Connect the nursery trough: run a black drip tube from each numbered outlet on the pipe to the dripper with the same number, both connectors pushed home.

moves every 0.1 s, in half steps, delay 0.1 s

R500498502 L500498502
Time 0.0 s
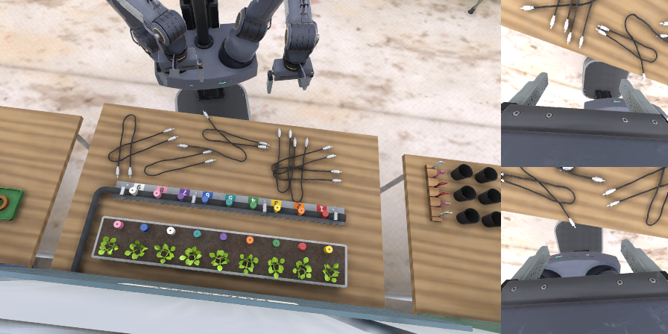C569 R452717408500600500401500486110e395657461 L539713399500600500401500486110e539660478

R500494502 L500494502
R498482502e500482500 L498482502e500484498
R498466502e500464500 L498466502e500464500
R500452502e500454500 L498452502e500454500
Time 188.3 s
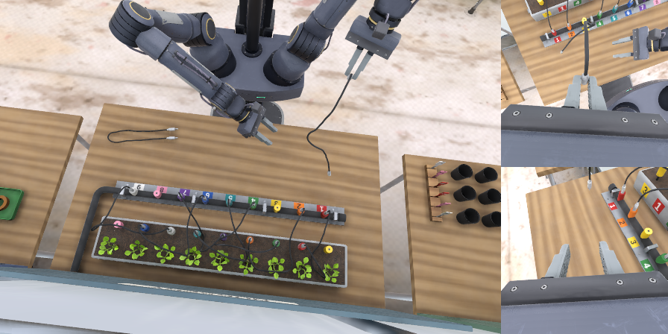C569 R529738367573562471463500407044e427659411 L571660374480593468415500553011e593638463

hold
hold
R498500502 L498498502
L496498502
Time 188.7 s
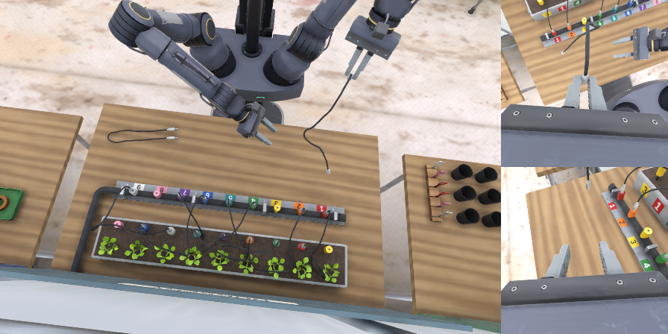C569 R529738367573562471463500407044e426659411 L571660374480593468415500553011e593638463

hold
L498498504
hold
hold
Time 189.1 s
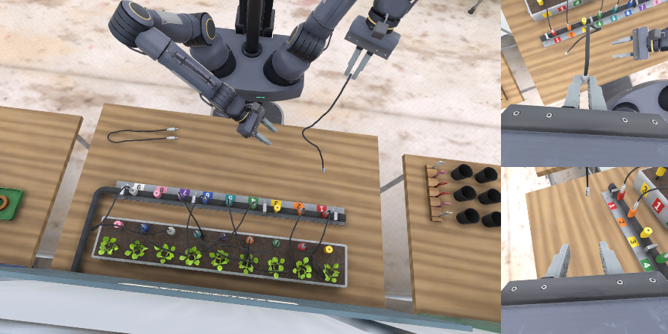C569 R529738367573562471463500407044e426659411 L571660374480593468415500553011e593638463

hold
hold
hold
hold
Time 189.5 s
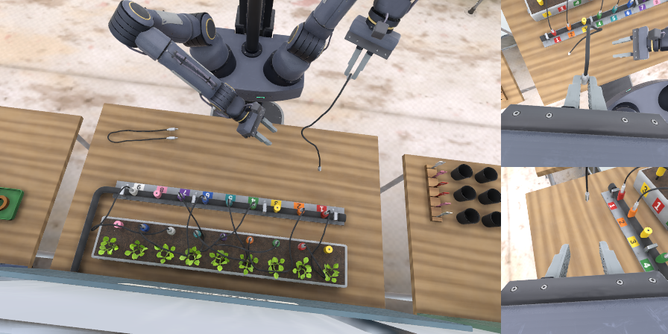C569 R529738367573562471463500407044e426659411 L571660374480593468415500553011e593638463

hold
hold
hold
hold
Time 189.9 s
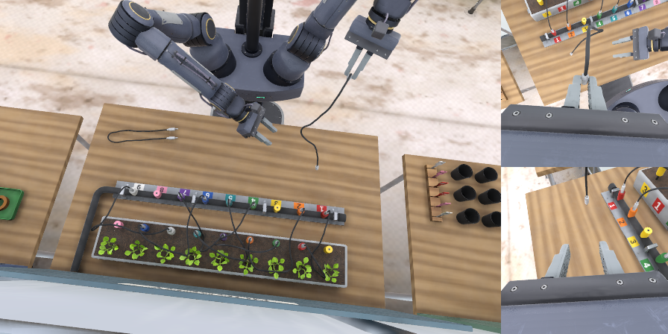C569 R529738367573562471463500407044e426659411 L571660374480593468415500553011e593638463

hold
hold
hold
hold
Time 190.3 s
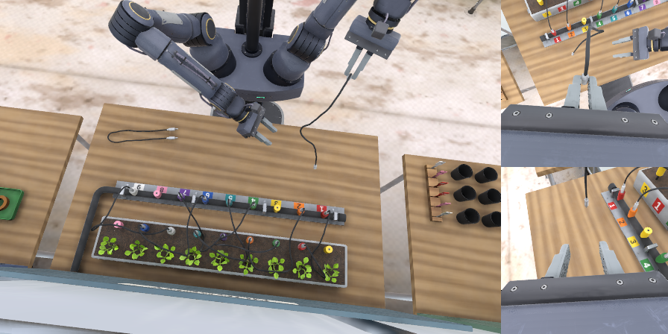C569 R529738367573562471463500407044e426659411 L571660374480593468415500553011e593638463

hold
hold
hold
hold
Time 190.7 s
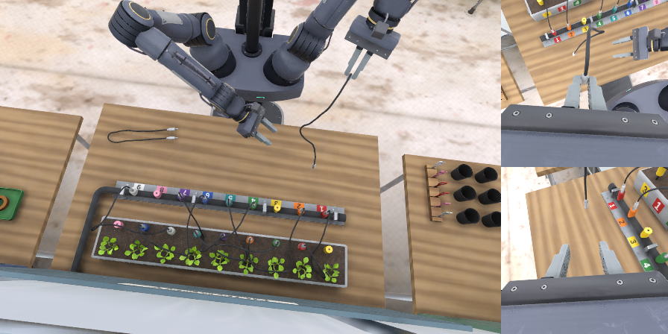C569 R529738367573562471463500407044e426659411 L571660374480593468415500553011e593638463

hold
hold
hold
hold
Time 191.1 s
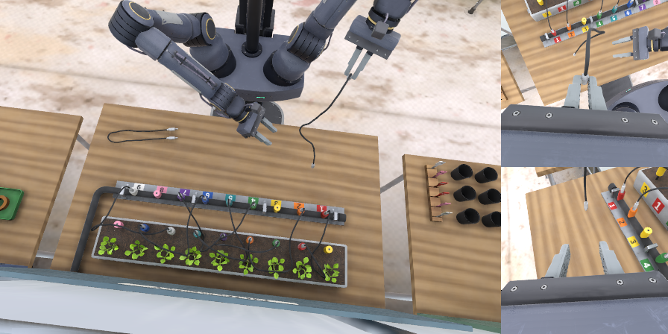C569 R529738367573562471463500407044e426659411 L571660374480593468415500553011e593638463

hold
hold
hold
hold
